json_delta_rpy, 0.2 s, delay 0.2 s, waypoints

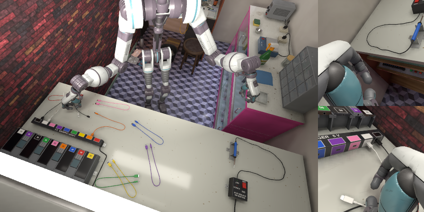R 374 -725 40, 11 0 -99, 2 -100 0, 7, tips 24 39 133, 26 77 135, 9 54 93. L 621 482 201, 0 1 -100, -94 -34 -1, 2, tips 24 -42 133, 27 -75 135, 9 -54 93. Base. Camera 1067 -279 1102, -48 15 -86, 22 97 5

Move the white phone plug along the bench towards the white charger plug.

{"right": {"position": {"x": 23.6, "y": 9.7, "z": -21.5}, "rotation": {"roll": -4.2, "pitch": -0.3, "yaw": -0.5}, "grip": 0.07, "thumb": {"thumb_x": 0.0, "thumb_y": 0.8, "thumb_z": 0.0}, "index": {"index_x": -0.1, "index_y": 1.0, "index_z": 0.0}, "middle": {"middle_x": 0.2, "middle_y": 0.1, "middle_z": 0.3}}, "left": {"position": {"x": -0.5, "y": -0.3, "z": 0.0}, "rotation": {"roll": -0.3, "pitch": 0.1, "yaw": 0.0}, "thumb": {"thumb_x": -0.1, "thumb_y": 0.1, "thumb_z": 0.0}, "index": {"index_x": -0.4, "index_y": 0.7, "index_z": -0.4}, "middle": {"middle_x": 0.0, "middle_y": 0.0, "middle_z": 0.6}}, "base": {"forward": -0.4, "left": 0.1, "turn_left": 0.0}}
